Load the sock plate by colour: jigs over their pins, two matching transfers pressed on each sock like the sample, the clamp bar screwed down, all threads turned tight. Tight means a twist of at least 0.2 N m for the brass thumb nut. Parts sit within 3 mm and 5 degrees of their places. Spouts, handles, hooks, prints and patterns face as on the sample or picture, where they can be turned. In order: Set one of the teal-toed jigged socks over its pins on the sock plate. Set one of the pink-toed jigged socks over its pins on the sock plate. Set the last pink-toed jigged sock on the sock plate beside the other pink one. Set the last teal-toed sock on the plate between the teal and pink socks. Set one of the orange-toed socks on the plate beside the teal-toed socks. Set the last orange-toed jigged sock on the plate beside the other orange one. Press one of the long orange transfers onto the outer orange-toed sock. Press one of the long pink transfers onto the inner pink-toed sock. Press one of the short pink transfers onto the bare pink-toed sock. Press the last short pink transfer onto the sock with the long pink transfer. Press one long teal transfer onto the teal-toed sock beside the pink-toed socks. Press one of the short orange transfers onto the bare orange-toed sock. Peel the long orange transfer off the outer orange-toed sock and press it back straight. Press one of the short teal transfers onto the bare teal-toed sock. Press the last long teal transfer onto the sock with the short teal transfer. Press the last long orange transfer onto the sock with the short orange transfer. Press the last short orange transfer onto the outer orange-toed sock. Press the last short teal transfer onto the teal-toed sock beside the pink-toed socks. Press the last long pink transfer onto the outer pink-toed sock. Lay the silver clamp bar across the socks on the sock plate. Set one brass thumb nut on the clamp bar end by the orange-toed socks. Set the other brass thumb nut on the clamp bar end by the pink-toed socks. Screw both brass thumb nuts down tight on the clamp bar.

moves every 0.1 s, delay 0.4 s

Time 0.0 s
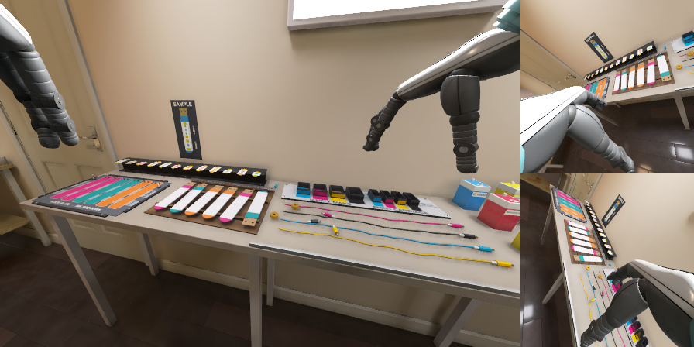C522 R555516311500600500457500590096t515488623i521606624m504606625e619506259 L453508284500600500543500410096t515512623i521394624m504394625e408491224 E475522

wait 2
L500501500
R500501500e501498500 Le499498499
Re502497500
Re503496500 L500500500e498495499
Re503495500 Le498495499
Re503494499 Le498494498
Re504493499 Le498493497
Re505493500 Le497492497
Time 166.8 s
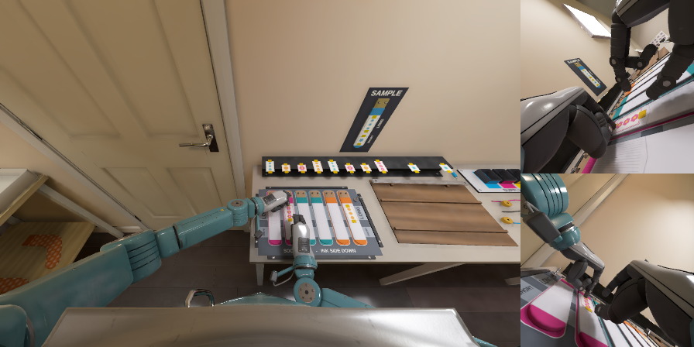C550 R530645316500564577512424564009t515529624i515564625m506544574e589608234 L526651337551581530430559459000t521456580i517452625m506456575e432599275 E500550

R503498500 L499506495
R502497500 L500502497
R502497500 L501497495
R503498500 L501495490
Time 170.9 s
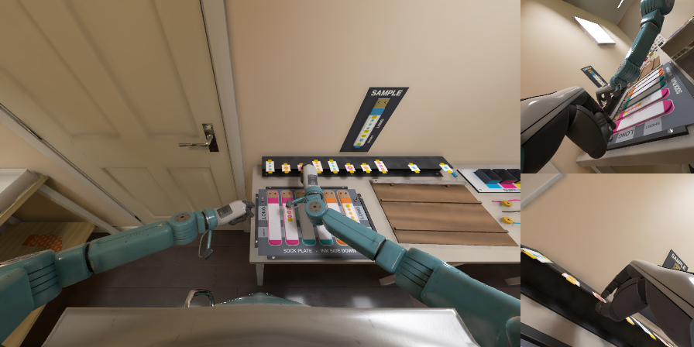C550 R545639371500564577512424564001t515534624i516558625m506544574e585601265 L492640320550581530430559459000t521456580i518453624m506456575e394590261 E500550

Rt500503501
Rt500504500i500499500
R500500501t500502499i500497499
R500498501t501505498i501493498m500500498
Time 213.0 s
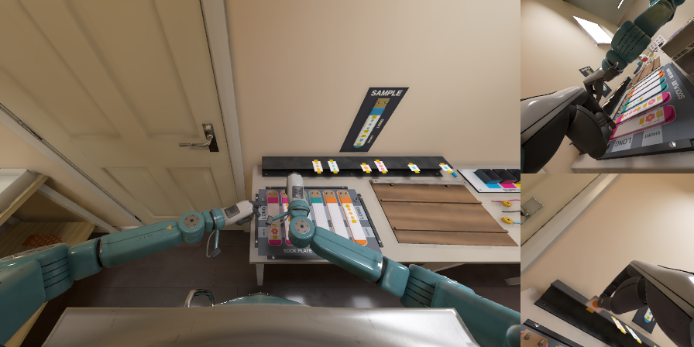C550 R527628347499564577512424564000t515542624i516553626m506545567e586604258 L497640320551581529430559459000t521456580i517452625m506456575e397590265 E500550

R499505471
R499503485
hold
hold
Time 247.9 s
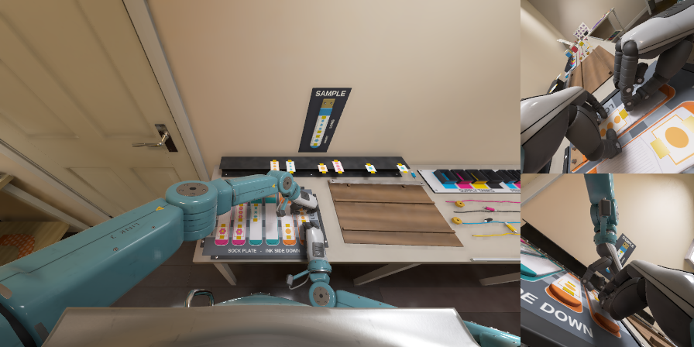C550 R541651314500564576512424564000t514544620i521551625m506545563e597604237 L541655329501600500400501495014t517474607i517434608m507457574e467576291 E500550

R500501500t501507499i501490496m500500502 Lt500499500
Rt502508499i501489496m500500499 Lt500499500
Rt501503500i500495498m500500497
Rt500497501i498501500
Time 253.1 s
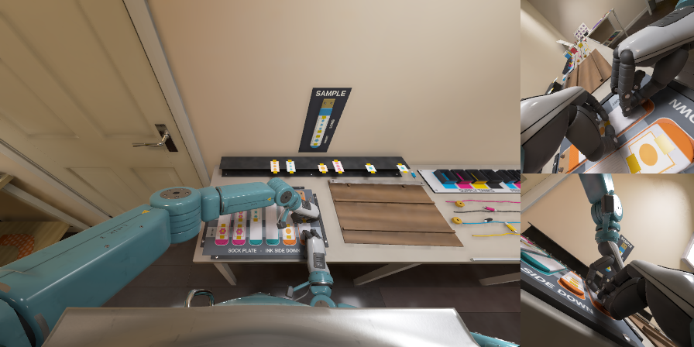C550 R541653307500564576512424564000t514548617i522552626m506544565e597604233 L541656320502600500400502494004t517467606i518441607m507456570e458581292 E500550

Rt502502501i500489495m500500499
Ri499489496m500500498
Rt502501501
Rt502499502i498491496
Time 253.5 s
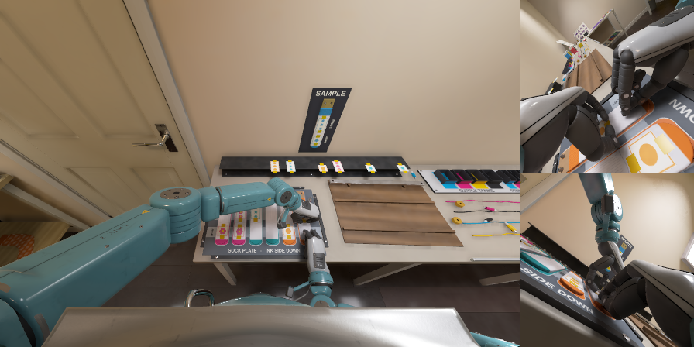C550 R541653307500564576512424564000t514549618i521553626m506544565e597604233 L541656320502600500400502494004t517467606i518440607m507456567e458581292 E500550

Rt502495504i497494498m500500501
Rt502496503i497493497m500500503
Rt503497503i499491497
Rt503498502i501488496 Lt501496499i501503499
Rt503500501i501486495 Lt501494498i501506498
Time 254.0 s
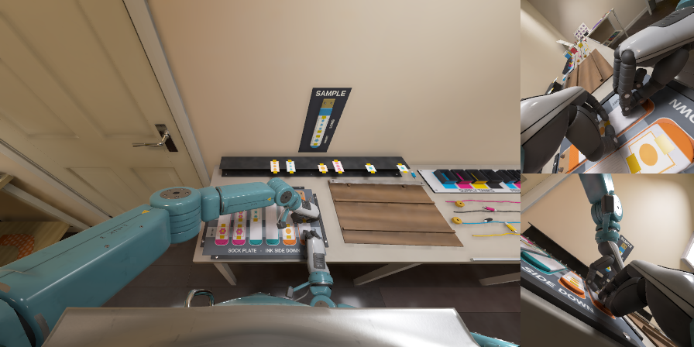C550 R541653307500564577512424564000t513550619i519554626m506545563e597604233 L541656320502600500400502494004t517467606i518440607m507456566e458581292 E500550

Rt504500501i501485495m500500499 Lt501491496i501508496m500499498
Rt504501500i501484494m500500498 Li501506497
Rt505502500 Lt501492497i501504499m500499498
Rt504494502i501492497m500500497 L503500500m500499498
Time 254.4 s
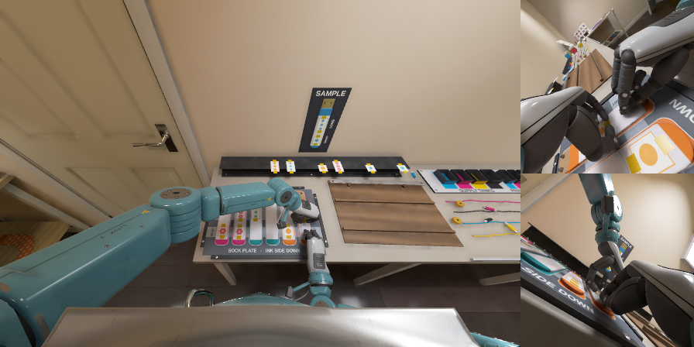C550 R541653307500564577512424564000t512551620i518556627m506545566e597604233 L541656320502600500400502494002t518466606i519443606m507456566e458581292 E500550

Rt504492503i501495499m500500499 Li500502500
Rt504491503i502495499m500500502 Lt501493498i500503500
Rt504492503m500499504 Lt500492497
R501500501500500500500t504496501i502489497 L501500501t501492497i501503499
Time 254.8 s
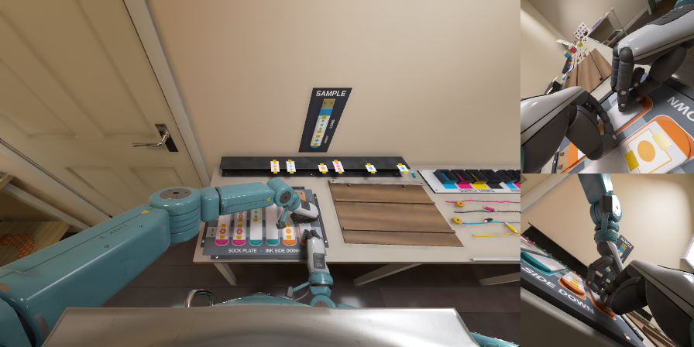C550 R541653307500564577512424564000t510551620i516555626m506545564e597604233 L541656320501600500400501494000t518462605i520449604m507455564e458581292 E500550

Rt504500499i502486495m500500501 Lt501491497i501503499
R500502500i502487495m500501498
Li500504498
Rt503501499i501491496m500500497 L502501500t500492496
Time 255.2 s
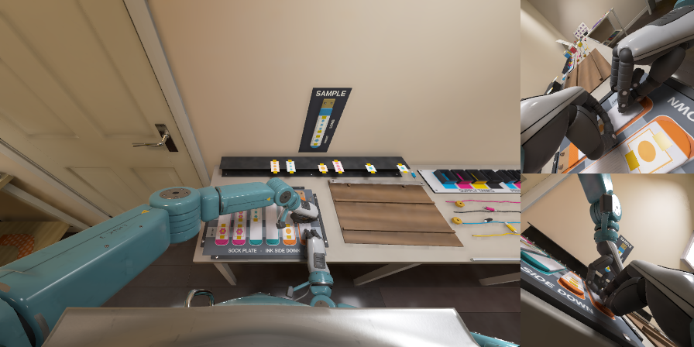C550 R541652308500564577512424563000t512549620i518555627m506544566e597604233 L541656320501600500400501494000t518462605i520450605m507455563e457581292 E500550

Rt503499500i500494498m500500497 Lt500492496i500505498
Ri499494498m500501498 Lt500494497i500503498m500501501
R500501500499500500500t503499502i498495498 L501500500t500500499i500496500m500499504
R500501501498500500500t503498503i498495498 L501499500t500506501i499490502m499501509
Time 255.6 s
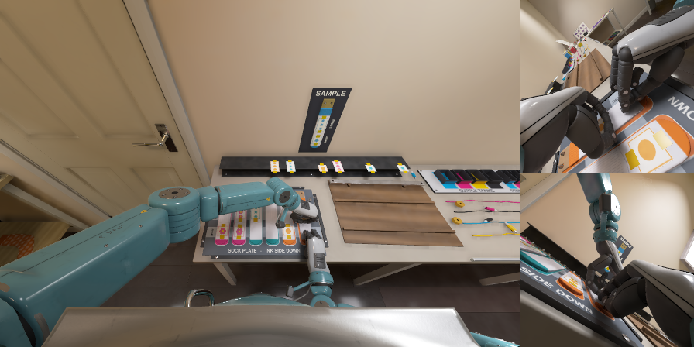C550 R541652307500564577512423563000t512548619i521551625m506545565e597604233 L540656321501600500400501494000t518461605i520450606m507455563e457581292 E500550

R500501501497500500500i498495498 L501498500t499507501i498489502m500501506
R501501501497500500500 L501498500500500501500t500506501m500501503
R501501501497500500500m500499501 L501498500m500500502
R501501501496500500500 L503499500500499502500i500499500
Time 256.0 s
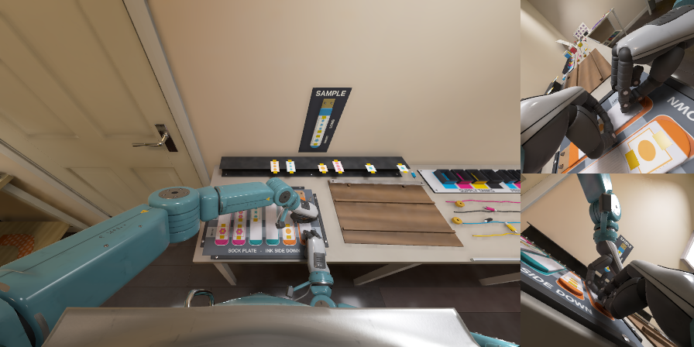C550 R541652307500564577512424564000t512548619i520552626m506546562e597604233 L540656320501600500400501494000t518461605i519448606m507455565e457581292 E500550

R501502501496500500500 L503500500500499502500m500500502
R501502501497500500500t503495503i499497499m500500501 L503500500500499502500m500500502
R501501501498500500500t503495502m500500503 L503500500500500502500
Ri500497499m500499503 L503500500m500500502
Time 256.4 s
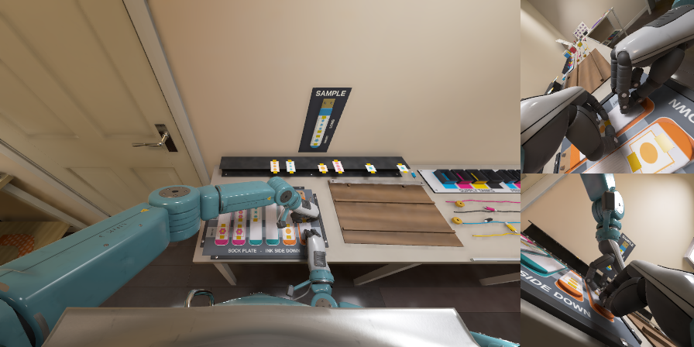C550 R541652308500568573512427567000t512547620i518553626m506545563e599603233 L541655320500600500400500494005t518467606i518438608m506456571e458580292 E500550

R501502501499500500500t503495501i501497499m500499503
R501502501 L500500500
Rt502494502m500500502
Ri500498500
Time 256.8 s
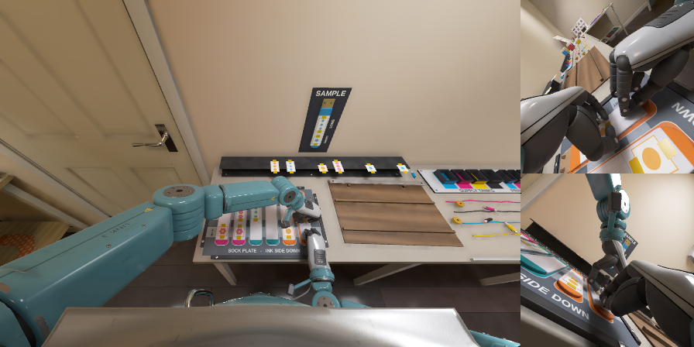C550 R541652308500570571512429569000t512547621i517554626m506544565e599603233 L542655320497600500400497493006t518468606i518438608m506456573e460579292 E500550

Rt502497501i500496499
Rm500500498 L499500501
R501503500t502497501i501495498
R501504500t502494502i500499500 L499501501
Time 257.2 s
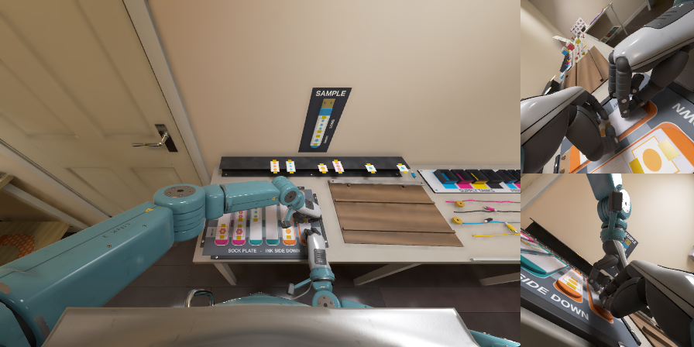C550 R541652308500570571513429570000t512546620i518554626m506544567e599603233 L542655320497600500400497493006t518468606i518438608m506456574e460579292 E500550

R501505500t502496501i501497499 L499502501
R500505501 L499502501
R500506501m500501499 L500502501
L500503500
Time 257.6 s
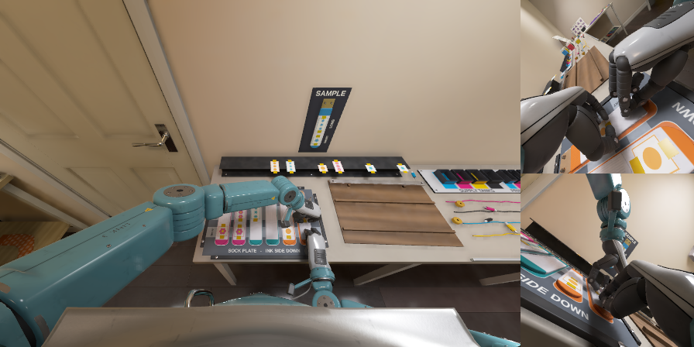C550 R541652308500570571513429570000t513547619i519554626m506544566e599603233 L542655320497600500400497493006t518468606i518438608m506456574e460579292 E500550

Rt501494502 L500503500
Ri500497499 L500504500
Rt501494503i499496499
Rt501495503i499495498
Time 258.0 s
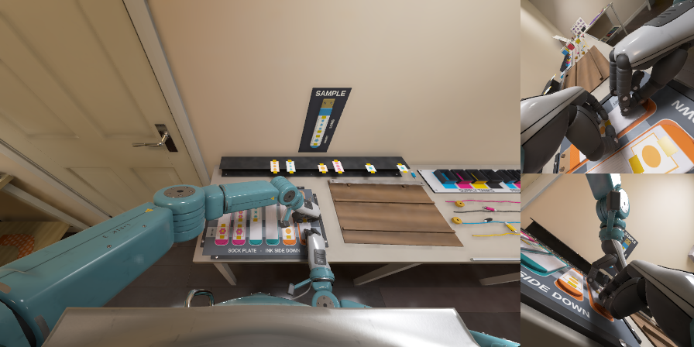C550 R541653308500570571513429569000t513548618i519554626m506544565e599603233 L542655321497600500400497493006t518468606i518438607m506456574e460580292 E500550

Rt502496504i499494498
Li500499502
Rm500500499 Li499499502
Rt503496503i500493497
Ri500492497 Li499498502
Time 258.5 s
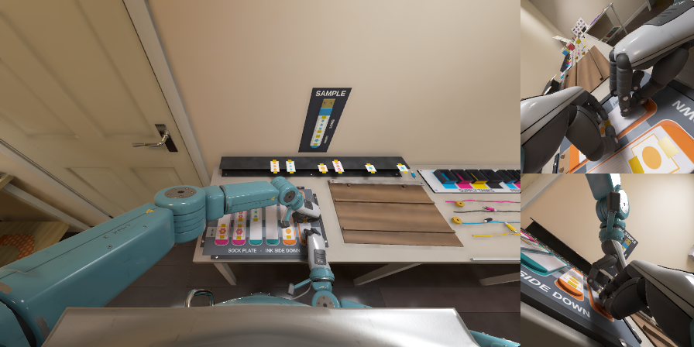C550 R541653308500570571513429569000t513548618i519554626m506545565e599603233 L542656321498600500400498493005t518468606i518439607m507456574e460580292 E500550

hold
Rt503496503 Li499498503
Ri500491497 Li499497503
hold
Rt503492503i500494499
Ri501495499m500499502
Rt503492502i501493498m500499503
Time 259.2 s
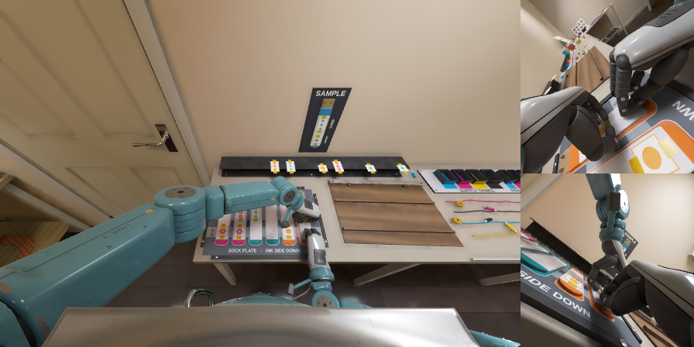C550 R541653308500570571513429569000t512550620i518556626m506545564e599603233 L542655321498600500400498493005t518468606i518440608m507456574e460580292 E500550

Rt502494501i501491497m500500502 L499504500500500500500i499496502
Ri501493498m500501500 L499504500500500499500
Rt502495501m500501498 L499504500500499498500
Ri501495499 L499504500500499498500t500496500i500503501
Rt502494502 L499504500500500499500t500495500i501504501
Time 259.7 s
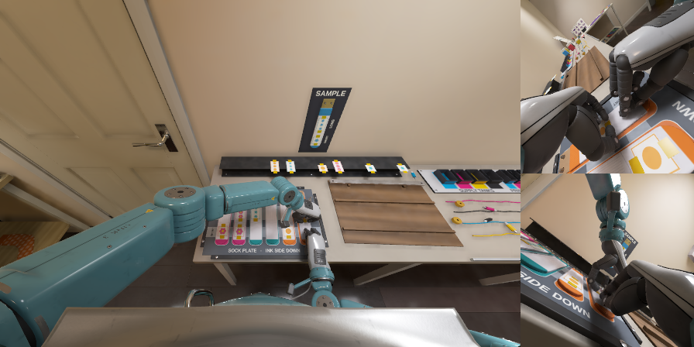C550 R541652308500570572513429569000t512549620i518556627m506544566e599603233 L542655321498600500400498493005t518468606i518439608m507456574e460580292 E500550

Ri500497499 Lt500497500i501504500
Rt501494502 L499504500500500500500t499500500i500501500
Rt501493502i500496499 Lt500498498i500502498m500500499
Lt500497498i500503498m500500497
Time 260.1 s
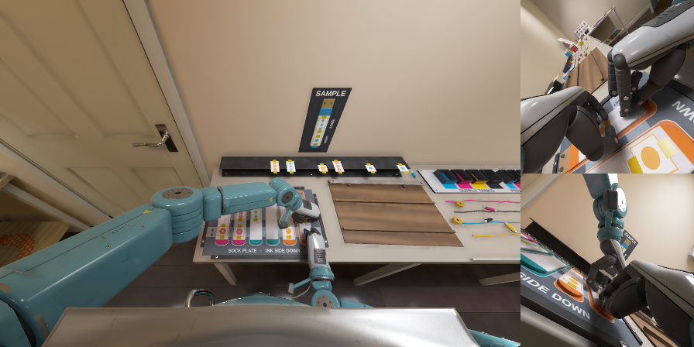C550 R541652308500570572513429569000t512548619i519554626m506545565e599603233 L542656321502600500400502493005t518467606i518439607m507456574e459581291 E500550

Rt501494503
Ri500494498 Lm500500497
Rt502495504i499494498 Lm500500497
Rt502496504 Lm500500497
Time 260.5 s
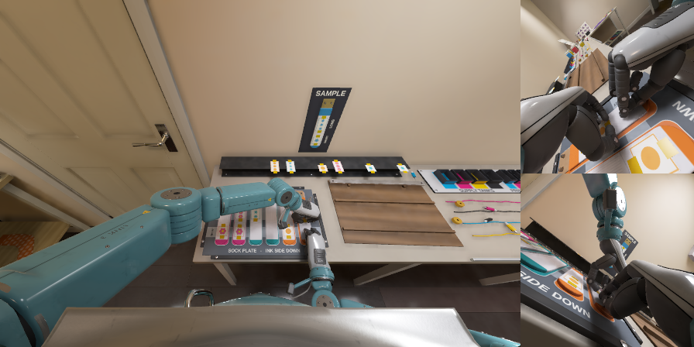C550 R541653308500570571513429569000t513549618i519555627m506545565e599603233 L542656321502600500400502493004t518467606i518441607m507456574e458581291 E500550

Ri499493497 Lm500500497
Lt500498500m500500497
Rt503496503 Lt500498500i500501501m500500497
hold
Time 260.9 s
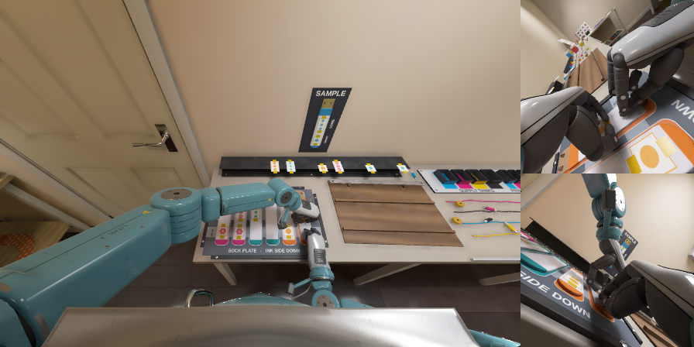C550 R541653308500570571513429569000t513549618i519554627m506545565e599603233 L542656321502600500400502493001t518466605i519443606m507456570e458581291 E500550

R501504500i500491497
L501502500
Rt503496503
Rt503493503i500494498 L501501500
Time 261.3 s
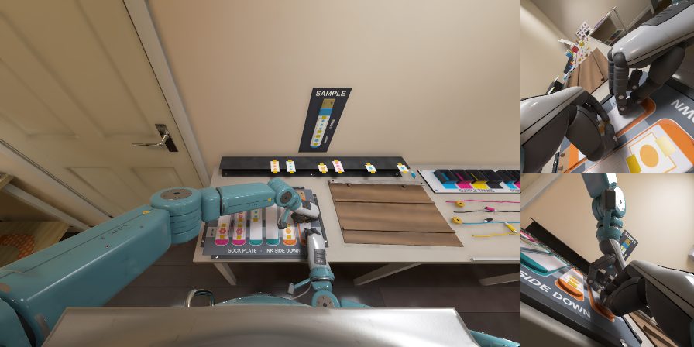C550 R541653308500570571513429569000t512550619i518555626m506545565e599603233 L542656321502600500400502493000t518465605i519444606m507456566e458581291 E500550

Rm500499502 L501500500
Rt503492502 Lt500496499i500502500
Ri501493498m500499503 L501499500
Rt503494502i502492498m500500501 L500498500
Rt502494502m500500499 L501498500t500496499
Ri501493498m500501498
Li500501500
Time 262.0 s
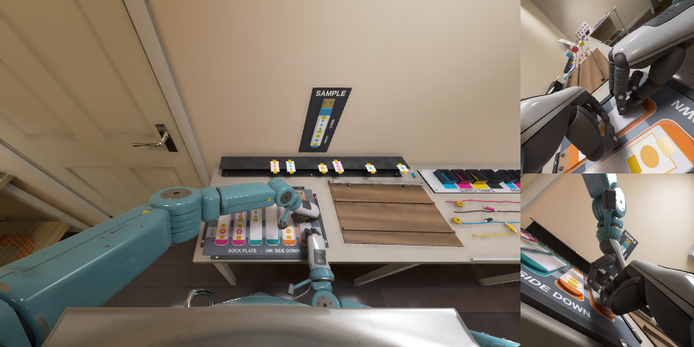C550 R541653308500570571513429569000t512550619i517556626m506544566e599603233 L542656321502600500400502493000t518465606i519445607m507456565e458581291 E500550

Rt501493502m500500499 L500500501t499498501i500503501m499500509
Ri500495499m500500499 Lt499497501
Rt501493502 Lt500497501
R500500500500500500500t501493502 Lt500501500i500501500
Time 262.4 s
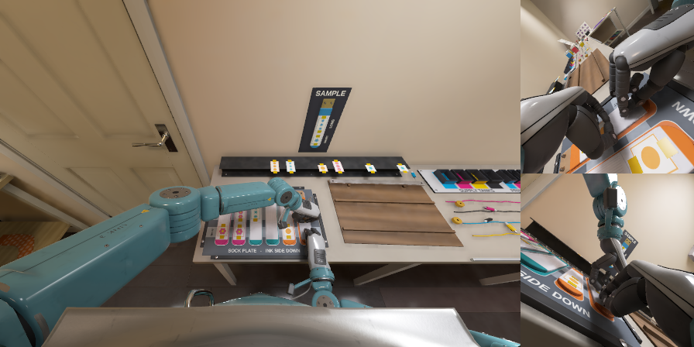C550 R541653308500570571513429569000t513549619i519555627m506545566e599603233 L542655320502600500400502493000t518461605i519446607m507456565e457581292 E500550

Rt501493502i501495499 Lt501498498i501504498m500500499
Lt501497498m500500497
hold
Rt501495501 Lm500500497
